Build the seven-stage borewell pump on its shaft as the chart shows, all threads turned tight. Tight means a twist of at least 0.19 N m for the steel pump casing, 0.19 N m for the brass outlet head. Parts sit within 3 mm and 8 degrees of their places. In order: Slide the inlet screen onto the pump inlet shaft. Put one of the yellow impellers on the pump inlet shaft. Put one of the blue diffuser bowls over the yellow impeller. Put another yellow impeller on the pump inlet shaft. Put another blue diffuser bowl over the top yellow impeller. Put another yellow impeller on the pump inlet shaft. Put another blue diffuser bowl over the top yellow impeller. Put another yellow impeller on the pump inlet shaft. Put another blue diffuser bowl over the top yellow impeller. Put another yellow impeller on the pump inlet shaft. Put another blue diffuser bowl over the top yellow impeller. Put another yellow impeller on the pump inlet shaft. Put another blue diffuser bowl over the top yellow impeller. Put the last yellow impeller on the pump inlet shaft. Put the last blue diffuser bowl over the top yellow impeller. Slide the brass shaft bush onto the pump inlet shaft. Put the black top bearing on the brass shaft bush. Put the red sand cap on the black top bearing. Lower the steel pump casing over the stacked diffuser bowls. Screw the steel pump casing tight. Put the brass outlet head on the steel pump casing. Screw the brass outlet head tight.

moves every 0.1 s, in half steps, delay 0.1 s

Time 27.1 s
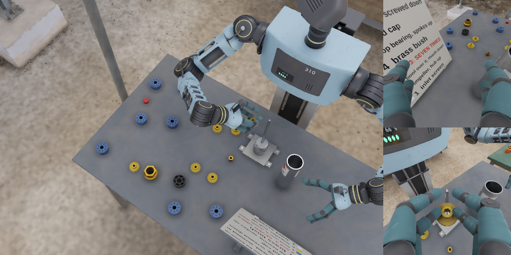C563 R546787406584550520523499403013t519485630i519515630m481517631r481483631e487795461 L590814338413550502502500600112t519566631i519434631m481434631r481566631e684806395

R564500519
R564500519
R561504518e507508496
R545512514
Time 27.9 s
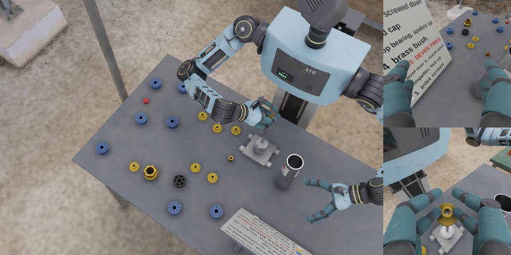C563 R562791410584550519522500403013t519485630i519515630m481517631r481483631e489799461 L590814338413550502502500600112t519566631i519434631m481434631r481566631e684806395

R499530503
R499530503
R499530503
R499532503
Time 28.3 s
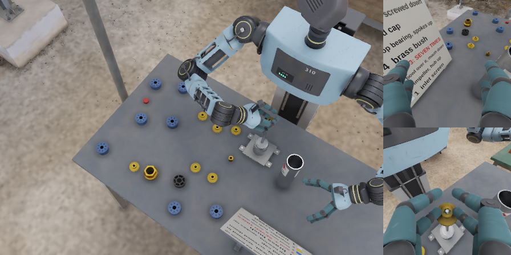C563 R562796410584550519522500403013t519485630i519515630m481517631r481483631e490801464 L590814338413550502502500600112t519566631i519434631m481434631r481566631e684806395

R499532503
R499538503
R499548503
R499566503500500500500
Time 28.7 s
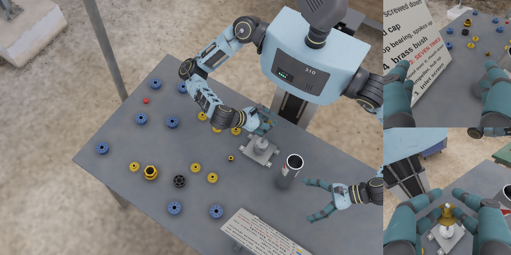C563 R561803410584550519522500403013t519485630i519515630m481517631r481483631e491803466 L590814338413550502502500600112t519566631i519434631m481434631r481566631e684806395

R500580504
R499590503
R499594503
R499596503
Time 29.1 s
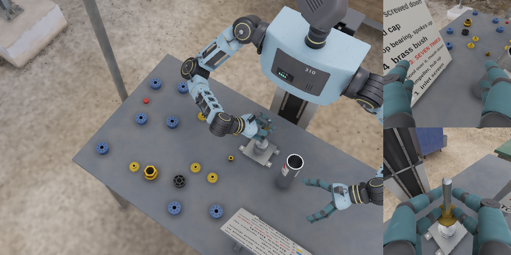C563 R561817410585549519522500403013t519485630i519515630m481517631r481483631e493806470 L590814338413550502502500600112t519566631i519434631m481434631r481566631e684806395

R502596503
R501592502
R499584503
R500564504
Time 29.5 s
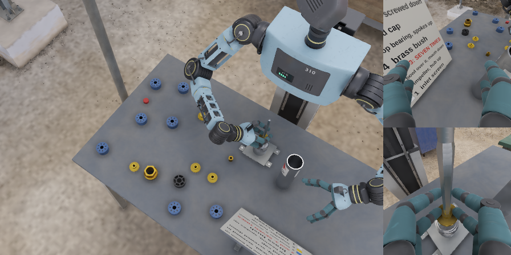C563 R561833410585549519522500403013t519485630i519515630m481517631r481483631e496809473 L590814338413550502502500600112t519566631i519434631m481434631r481566631e684806395

R499544503
R501522502
hold
hold
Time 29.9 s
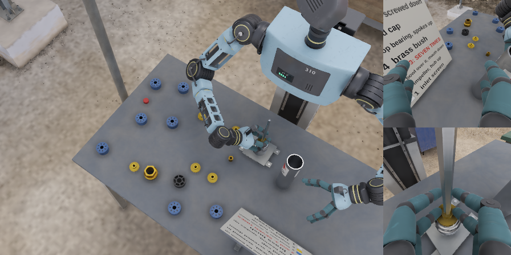C563 R561841410585550519522500403013t519485630i519515630m481517631r481483631e498811474 L590814338413550502502500600112t519566631i519434631m481434631r481566631e684806395

Rt500499500m500498499
Rt500490503i500510503m500508502r500492502
Rt500472503i500528503m500526502r500474502
Rt500461501i500540501m500539501r500462501
Rt500467498i500534499m500535499r500464499
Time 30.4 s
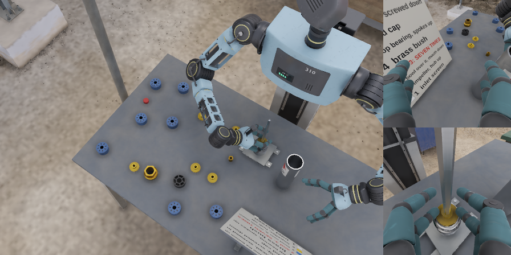C563 R561841410584550519522500403043t519469634i519529633m481528633r481472633e498811474 L590814338413550502502500600112t519566631i519434631m481434631r481566631e684806395

hold
Ri500510498
hold
hold
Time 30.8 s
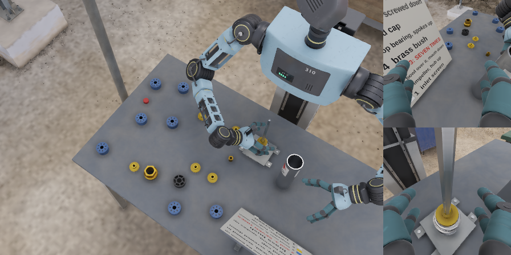C563 R562841410584550519522500402096t519443631i519556631m481556631r481444631e498811474 L590814338413550502502500600112t519566631i519434631m481434631r481566631e684806395

R494498502
R483496499
R460494492
R435490487500502500500
R415490478500506500500
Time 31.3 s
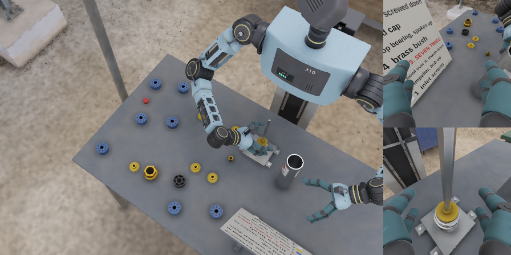C563 R559840409584550519522500403097t519443631i519557631m481557631r481443631e497811474 L590814338413550502502500600112t519566631i519434631m481434631r481566631e684806395

R404490471500514500500
R404496461500526500500
R412500454500536500500
R422506452500544500500
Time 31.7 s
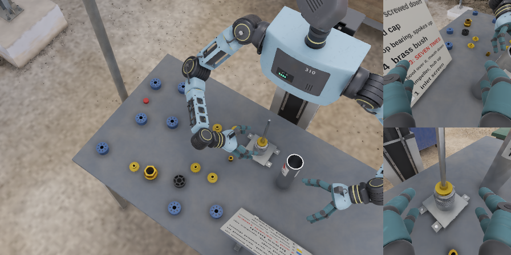C563 R543839404586550513515500401097t519443631i519557631m481557631r481443631e493807473 L590814338413550502502500600112t519566631i519434631m481434631r481566631e684806395

R427508452500546500500
R430508452500546500500
R431508451498546501500
R433508450499548503500
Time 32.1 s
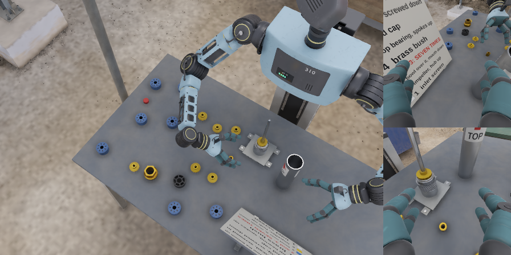C563 R530840394586549490489500401097t519443631i519557631m481557631r481443631e492806476 L590814338413550502502500600112t519566631i519434631m481434631r481566631e684806395

R433508450499548503500
R431508451500548500500
R431508451500546500500
R433508450500546500500e498496504
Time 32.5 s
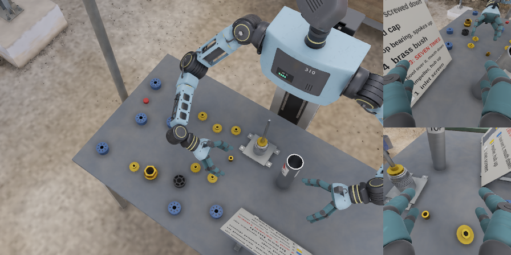C563 R518842385580550467462500408097t519443631i519557631m481557631r481443631e492806477 L590814338413550502502500600112t519566631i519434631m481434631r481566631e684806395

R435508449498548501500
R433506450498548501500
R433506450498548501500
R435506449498548501500
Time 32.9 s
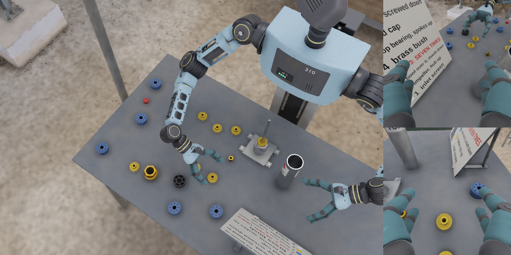C563 R507843377570550449441501419097t519443631i519557631m481557631r481443631e491806478 L590814338413550502502500600112t519566631i519434631m481434631r481566631e684806395

R435508449498548501500
R435508449501548502500
R435508449501548502500
R436506448498546501500
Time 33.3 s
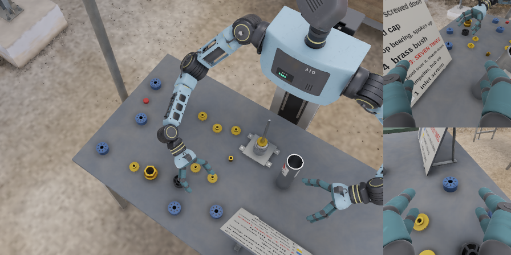C563 R493845366551550430419500441097t519443631i519557631m481557631r481443631e492807476 L590814338413550502502500600112t519566631i519434631m481434631r481566631e684806395

R436506448498546501500
R436506448498548501500
R436508448498548501500
R438512447498546501500
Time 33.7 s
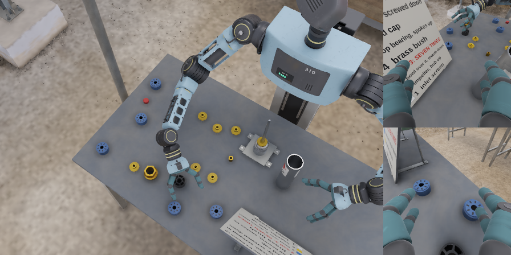C563 R481846357530550419406501465097t519443631i519557631m481557631r481443631e493807472 L590814338413550502502500600112t519566631i519434631m481434631r481566631e684806395

R445518450500542500500
R461528456501530502500
R477534467501520502500
R493528481
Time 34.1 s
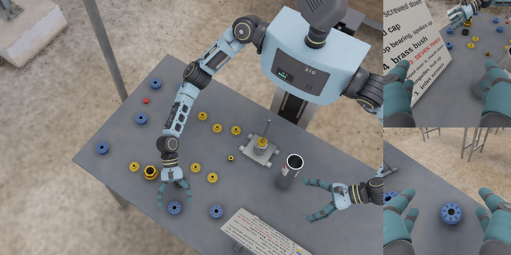C563 R471849348510550414401501489097t519443631i519557631m481557631r481443631e495807464 L590814338413550502502500600112t519566631i519434631m481434631r481566631e684806395

hold
R502504499
hold
hold
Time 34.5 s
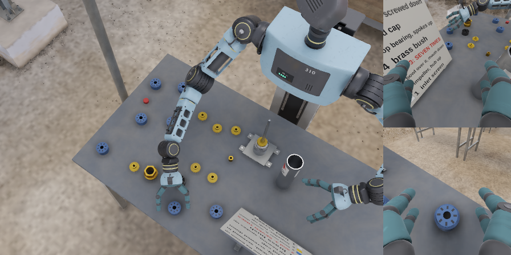C563 R470853345506550414400500493097t519443631i519557631m481557631r481443631e497807461 L590814338413550502502500600112t519566631i519434631m481434631r481566631e684806395

R501514502t500507500i500494500m500494500r500507500
R503528501t500513500i500488500m500488500r500513500
R503536501r500513500
R503534501t500512500i500489500m500488500r500513500
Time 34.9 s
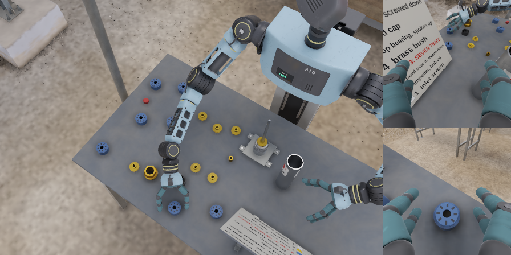C563 R470856345506550414400500493082t519451631i519550631m481550631r481450631e498807460 L590814338413550502502500600112t519566631i519434631m481434631r481566631e684806395

R501530502t500512500i500489500m500489500r500513500
R501524502t500512500i500488500m500488500r500513500
R501514502t500506500i500488500m500488500r500511500
Rt500505500i500495500m500495500r500505500
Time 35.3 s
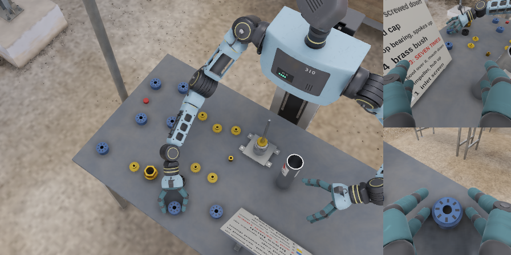C563 R470861345506550414400500493056t519465631i519538631m481538631r481464631e501808457 L590814338413550502502500600112t519566631i519434631m481434631r481566631e684806395

Rt500503500i500495500m500495500r500504500
Rr500503500
Rt500501500
hold
R501492502
R501482502
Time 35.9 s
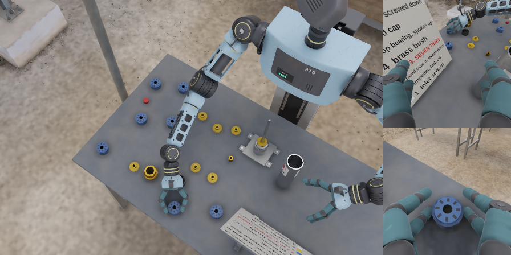C563 R470862345506550414400500493047t519469631i519532631m481534631r481468631e501808456 L590814338413550502502500600112t519566631i519434631m481434631r481566631e684806395

R499466503e481492519
R504450507498498501500e473490529
R520438520498488501500
R540432537499476498500
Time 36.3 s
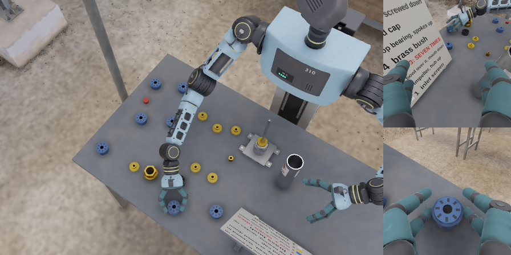C563 R470857345506550414400500493046t519469631i519532631m481534631r481468631e498807459 L590814338413550502502500600112t519566631i519434631m481434631r481566631e684806395

R557430554499464498500
R567428562499458498500
R573430567500454500500
R575430566500452500500
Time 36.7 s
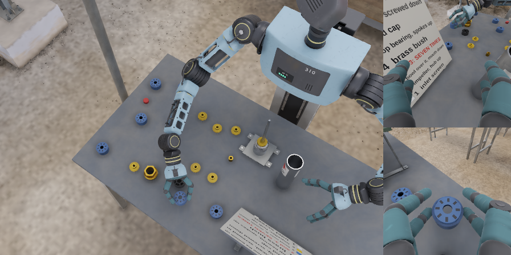C563 R478845352520550416403500477046t519469631i519532631m481534631r481468631e493806470 L590814338413550502502500600112t519566631i519434631m481434631r481566631e684806395

R575430566500452500500
R575430566499452498500
R576430568499452498500
R576430568499452498500
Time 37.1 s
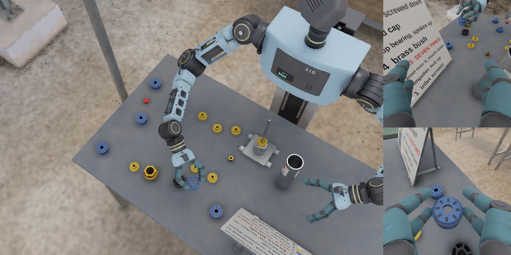C563 R491834364541550424412499452046t519469631i519532631m481533631r481468631e489803479 L590814338413550502502500600112t519566631i519434631m481434631r481566631e684806395

R577430565499452498500
R577430565499452498500e481474514
R575430566499452498500e482474509
R575430566500452500500
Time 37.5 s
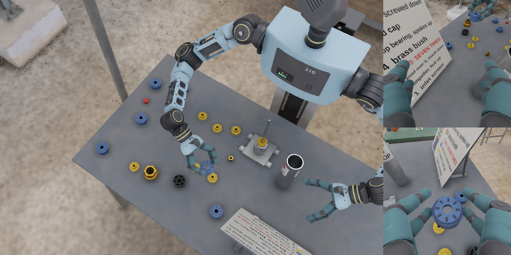C563 R503823374558550436426499433046t519469631i519532631m481533631r481468631e486800484 L590814338413550502502500600112t519566631i519434631m481434631r481566631e684806395

R575428566502452499500
R575428566501452497500
R577428565499452498500
R577430565499452498500
